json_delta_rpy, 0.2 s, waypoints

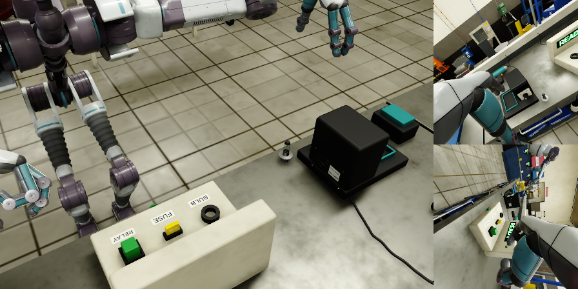R 783 -217 208, 70 3 -72, -2 100 2, 21, tips 24 29 133, 25 87 135, 8 54 92. L 653 548 283, 0 0 -100, -100 0 0, 119, tips 21 14 152, 30 -130 154, 6 -130 154. Camera 1287 -132 743, -63 38 -68, 52 86 0

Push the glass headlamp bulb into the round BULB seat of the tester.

{"right": {"position": {"x": 0.3, "y": -1.7, "z": 0.6}, "rotation": {"roll": 0.0, "pitch": 0.1, "yaw": -0.1}, "thumb": {"thumb_x": 0.1, "thumb_y": 0.1, "thumb_z": 0.0}, "index": {"index_x": -0.3, "index_y": 0.3, "index_z": -0.2}, "middle": {"middle_x": 0.0, "middle_y": 0.0, "middle_z": 0.1}}, "left": {"position": {"x": 0.6, "y": 0.4, "z": -0.6}, "rotation": {"roll": 0.0, "pitch": 0.1, "yaw": 0.0}}}
